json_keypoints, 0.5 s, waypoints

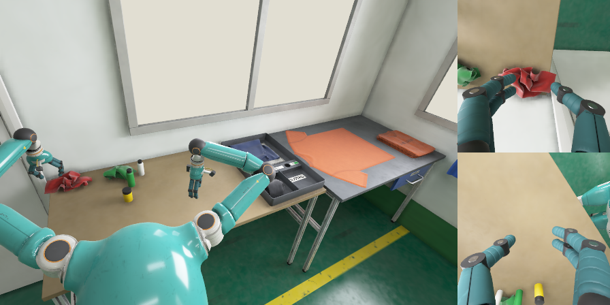R 370 -241 952, -1 0 -100, -89 46 1, 59, tips 0 -39 145, 12 37 147, -12 38 147. L 610 398 954, 21 -4 -98, -16 98 -8, 56, tips 0 37 145, 12 -36 147, -12 -37 147. Base. Camera -456 -79 1727, 78 -28 -55, -29 -95 8
{"right": {"points": [371.0, -241.5, 1072.2, 405.5, -259.5, 952.0, 335.2, -222.6, 952.5], "thumb": [0.0, -38.7, 145.2], "index": [11.5, 37.5, 146.9], "middle": [-11.5, 38.1, 146.9]}, "left": {"points": [584.4, 403.0, 1071.0, 603.8, 435.7, 951.0, 616.1, 360.8, 956.7], "thumb": [0.0, 36.6, 145.4], "index": [11.5, -36.4, 146.8], "middle": [-11.5, -36.9, 146.8]}, "base": [0.0, 0.0, 0.000]}

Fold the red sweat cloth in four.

{"right": {"points": [371.2, -241.6, 1072.2, 405.9, -259.8, 951.9, 335.0, -222.6, 952.4], "thumb": [0.0, -39.0, 145.3], "index": [11.5, 37.8, 146.9], "middle": [-11.5, 38.4, 146.9]}, "left": {"points": [605.4, 463.8, 1012.0, 631.3, 486.2, 891.6, 650.2, 418.5, 904.2], "thumb": [0.0, 34.3, 145.4], "index": [11.5, -34.7, 146.8], "middle": [-11.5, -34.0, 146.8]}, "base": [0.0, -0.1, 0.000]}
